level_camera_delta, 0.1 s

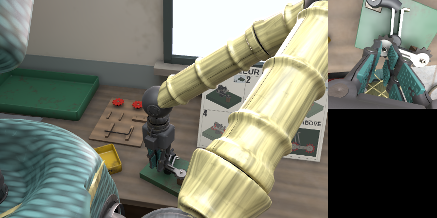R -21 801 750, 0 100 0, 84 0 -54, 15. Camera 897, -1 62 78, 100 1 0

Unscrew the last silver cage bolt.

R496499504500550500500
